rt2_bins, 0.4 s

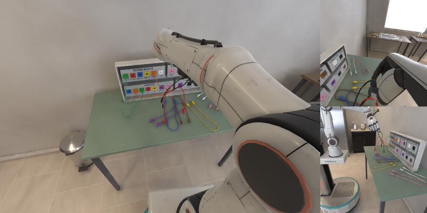R 600 -59 355, 47 -3 -88, -5 -100 1, 0, tips 25 57 155, 27 74 157, 9 64 89, -14 61 79, -31 59 72. Base. Camera 23 149 731, 71 -7 -70, -10 -100 0

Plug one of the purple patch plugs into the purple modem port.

0 129 107 98 128 128 122 255 128 128 128 128 128 128 128 128 128 128 128 128 128 128 128 128 128 128
